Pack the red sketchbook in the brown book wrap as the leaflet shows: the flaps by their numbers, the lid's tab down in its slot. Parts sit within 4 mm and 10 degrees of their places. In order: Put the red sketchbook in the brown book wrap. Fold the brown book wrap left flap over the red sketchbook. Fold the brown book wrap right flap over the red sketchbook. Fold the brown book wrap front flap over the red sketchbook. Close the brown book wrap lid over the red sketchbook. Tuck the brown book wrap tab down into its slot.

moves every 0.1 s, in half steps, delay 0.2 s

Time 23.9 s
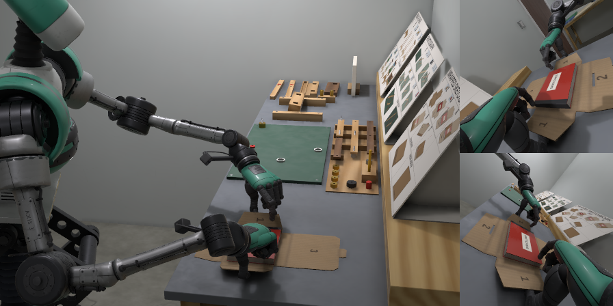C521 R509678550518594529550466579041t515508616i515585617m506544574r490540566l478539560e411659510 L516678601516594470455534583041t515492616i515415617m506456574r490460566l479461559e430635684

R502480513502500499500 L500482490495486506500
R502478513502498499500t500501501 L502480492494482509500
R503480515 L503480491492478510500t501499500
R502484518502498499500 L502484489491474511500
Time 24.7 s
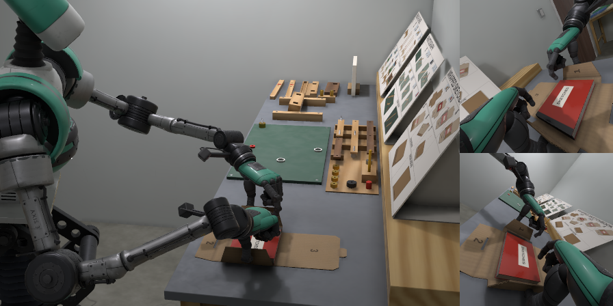C521 R511672558518593531549464580042t514508617i515585617m506544574r490540566l478539560e414659512 L516672595513593466433534566041t514492616i515415617m506456574r490460566l479461559e431634684

R503494519502498499500 L500496493485468510500t502499500
R503494519t501501499 L497496492484468508500t503499500e482528491
R503494519502498499500 L497498492483468507500
R502494518503498498500 L497498492483468507500t503500500
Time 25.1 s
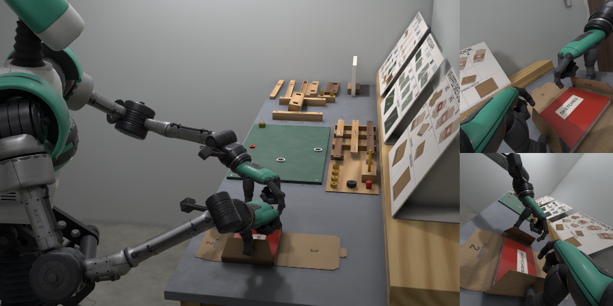C521 R511671562519593532547463580040t515509617i515585617m506544574r490540566l478539560e416659513 L517671593514590460417533545040t513491617i515415617m506456574r490460566l479461559e428638682

R501498516 L497502495483468507500
R503500515502498499500t501500500 L496504498482468505500
R502502513502498499500 L496508501482466502500
R501506509 L495510503485466503500
